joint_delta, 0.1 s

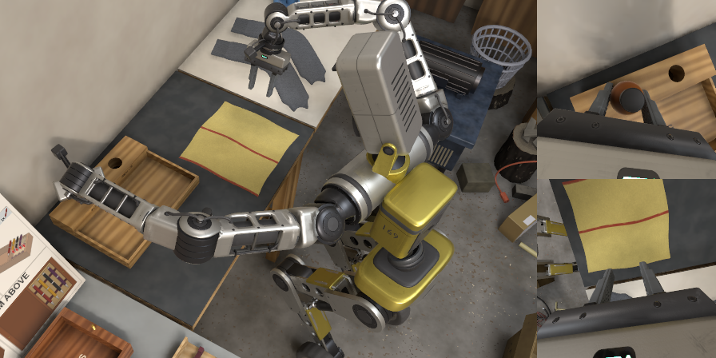R joints 133 11 -125 76 -28 74 -63, 460 -1 951, -8 28 -96, 95 30 1, 45. L joints -49 118 39 56 132 -63 -38, 553 530 893, 49 -17 -85, -33 -94 0, 47. Torso joints 227. Base. Camera -266 809 2052, 37 -45 -82, -71 -70 6

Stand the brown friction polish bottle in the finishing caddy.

R500500499498504501508500 L500500500500500500500523 B500500500
